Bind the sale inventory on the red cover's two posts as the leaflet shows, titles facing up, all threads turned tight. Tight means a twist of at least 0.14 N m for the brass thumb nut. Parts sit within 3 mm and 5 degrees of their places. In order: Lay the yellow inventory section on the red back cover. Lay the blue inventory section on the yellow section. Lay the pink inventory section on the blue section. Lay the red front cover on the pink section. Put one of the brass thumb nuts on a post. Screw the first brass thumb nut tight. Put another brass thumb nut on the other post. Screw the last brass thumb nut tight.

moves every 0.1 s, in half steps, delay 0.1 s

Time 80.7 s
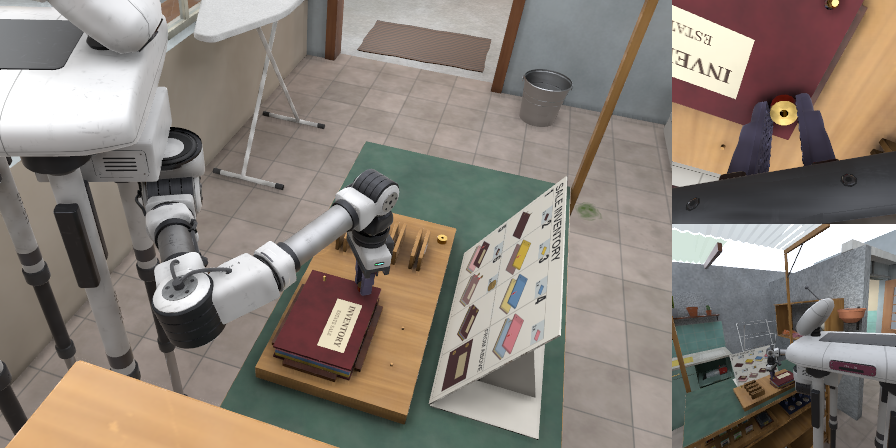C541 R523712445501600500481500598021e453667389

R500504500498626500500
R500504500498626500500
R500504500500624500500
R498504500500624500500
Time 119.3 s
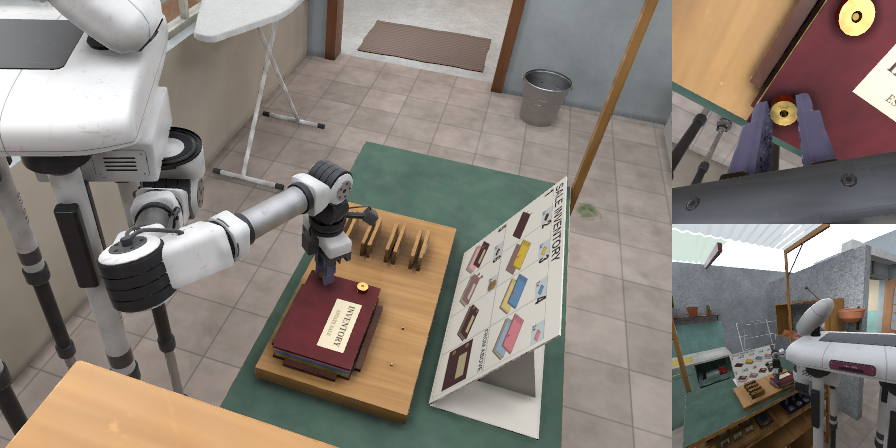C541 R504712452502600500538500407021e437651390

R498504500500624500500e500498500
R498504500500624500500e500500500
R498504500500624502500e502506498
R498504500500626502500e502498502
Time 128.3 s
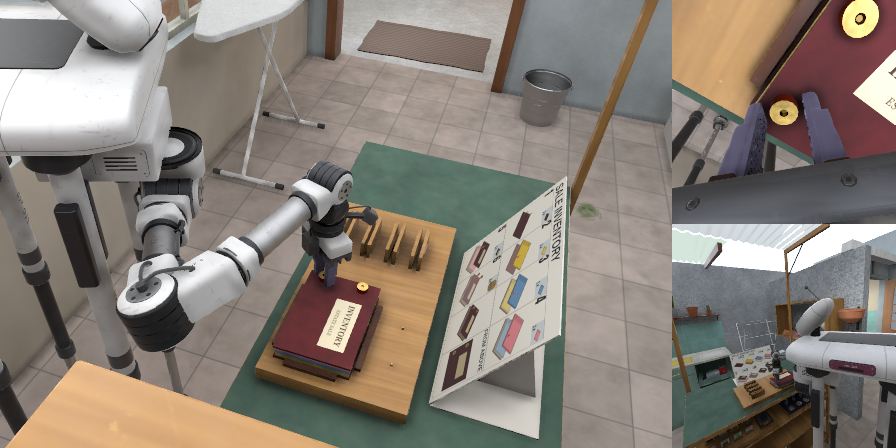C541 R504713452501600500560499420031e442668386

R500500498500376500500e500498502
R500500500500376500500e500500500
R500500500500376500500
R500500500500374500500e500500500
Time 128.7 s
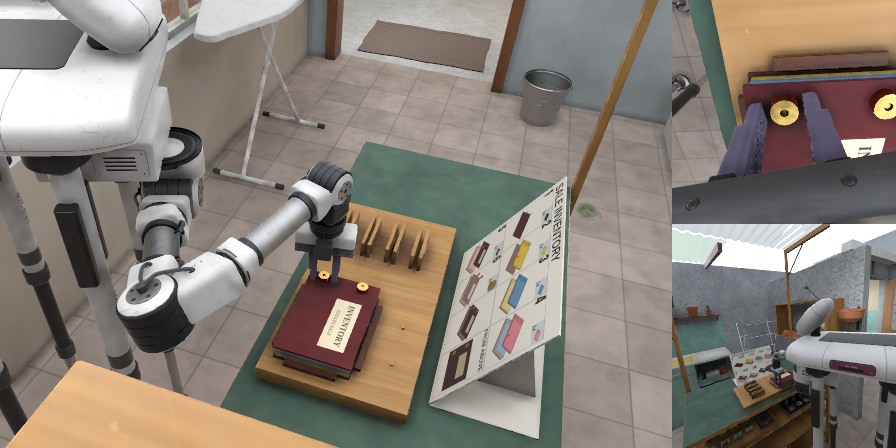C541 R504713452501600501600499497031e441667387

R500500500500374500500e502502502
R500500500500374500500e498490502
R500500500500374500500e500500500
R500500500498376500500e504504500
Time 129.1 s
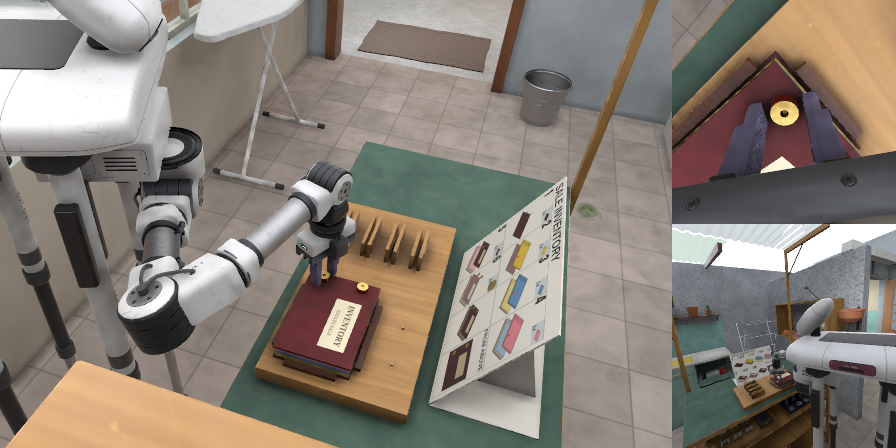C541 R504713452501600501565499576031e442668386

R500500500500376500500e498494500
R500500500500384500485
R500500500500424500500
R500500500
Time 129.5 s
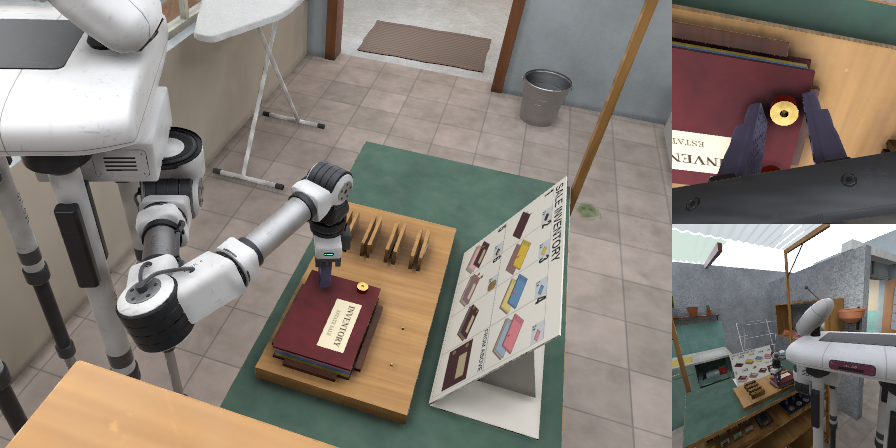C541 R504713452501600501483500599031e442668386

hold
R500500500500500500500
hold
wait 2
R500500500500550500500
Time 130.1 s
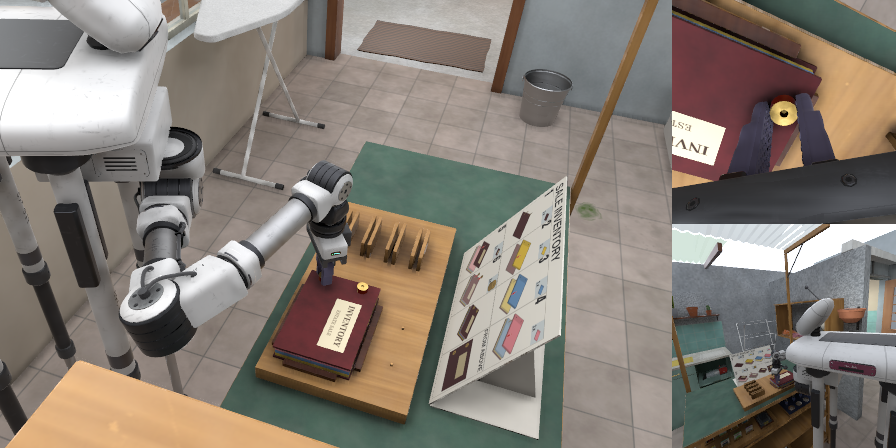C541 R504713452501600501470500595021e442670386

R500500500500600500500
R500500500500624500500
R500500500500624500500e485444510
R500500500500624500500
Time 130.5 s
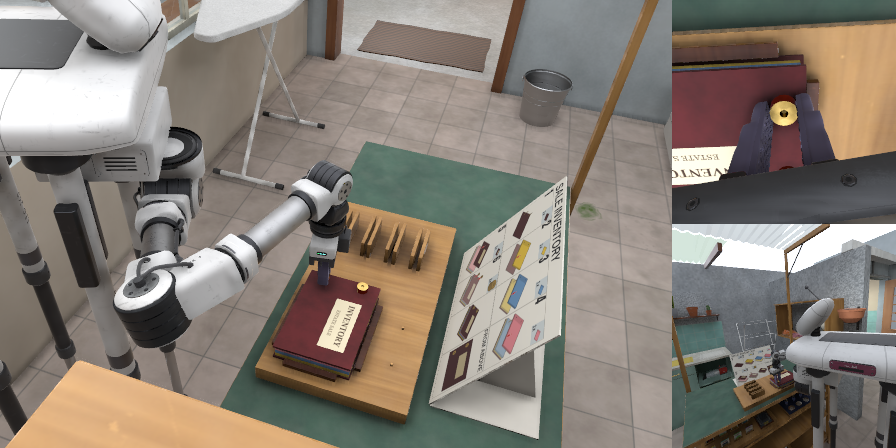C541 R504713452501600500526499597021e440664387

R500500500500626500500
R500500500500626500500
R500500500500626500500e489460511
R500500500500624500500e494482505
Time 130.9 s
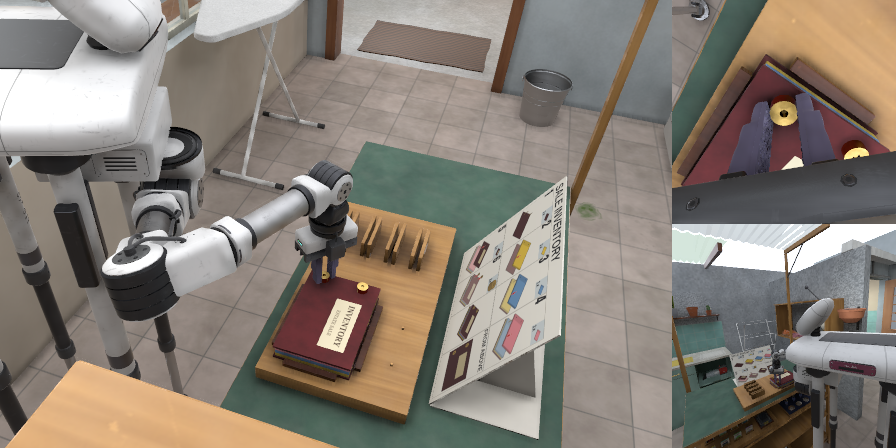C541 R504713452501600500592499540021e437653389

R500500500500624500500e500502500
R500500500500626500500e500500500
R500500500500626500500e500500500
R500500500500626500500e498494500
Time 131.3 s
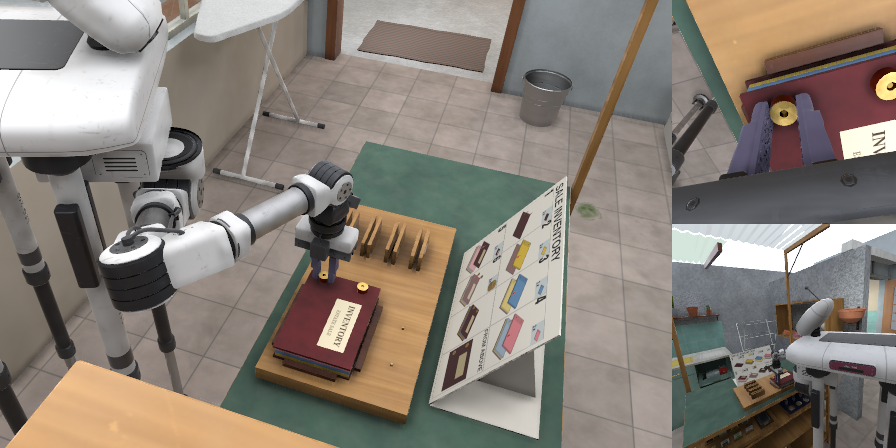C541 R504713452501600500589499454021e437651390

R500500500500624500500e502508498
R498500500500624500500e498498500
R498498500500626500500e500502500
R498498500500626500500e498496500
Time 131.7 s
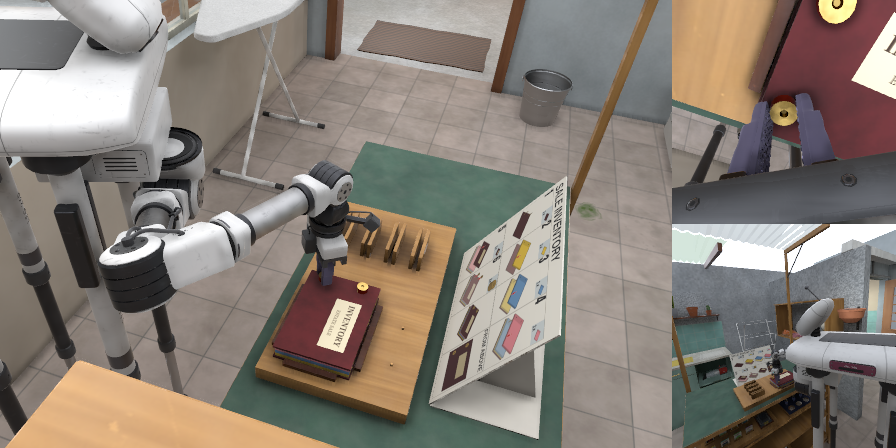C541 R504713452501600500519500402021e437651390

R500498500500624500500e502506498
R500498500500624500500e500494502
R500498500500626500500e500500500
R500498500500626500500e502502500
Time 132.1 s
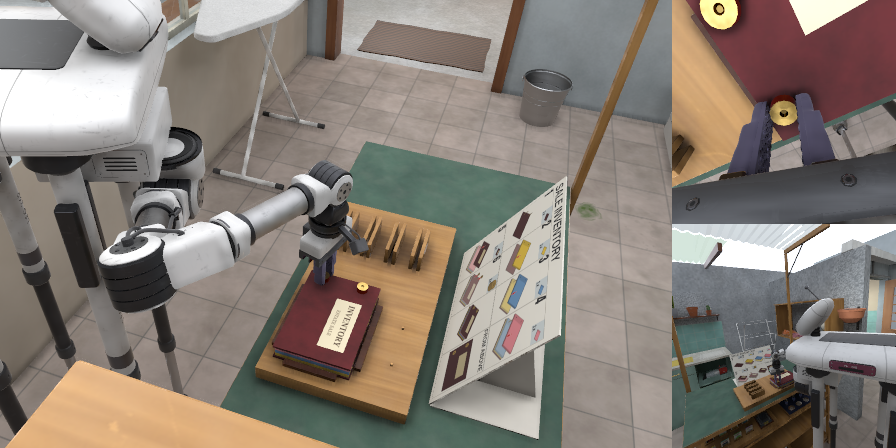C541 R504713452501600500435501424021e437651390

R500498500500626500500e500502498
R500498500500626500500
R498498500500618500510e489460513
R498498500500576500500
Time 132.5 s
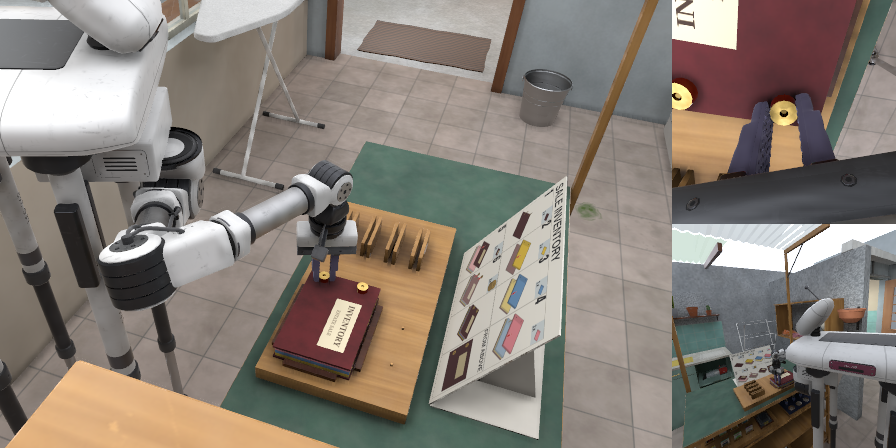C541 R504713452501600500400501504021e437649391

hold
hold
hold
R500500500500500500500
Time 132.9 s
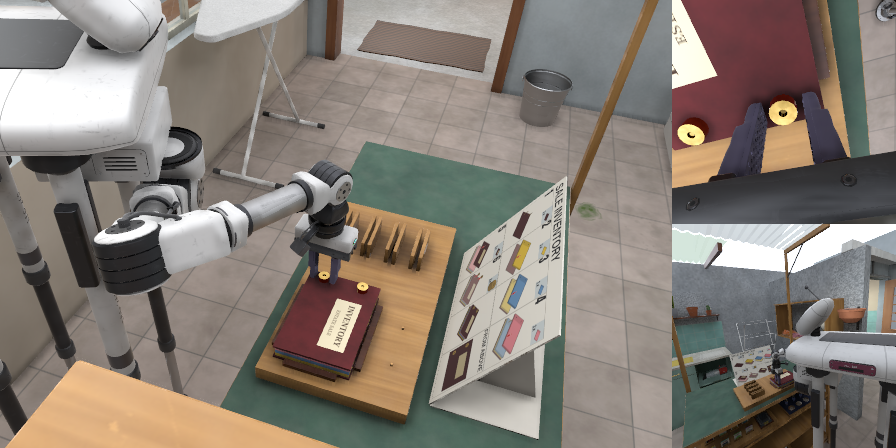C541 R504713452501600500407501536031e436645392

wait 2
R500500500500450500500
R502500500500400500500
R502502500500376500500
R500502500500376500500
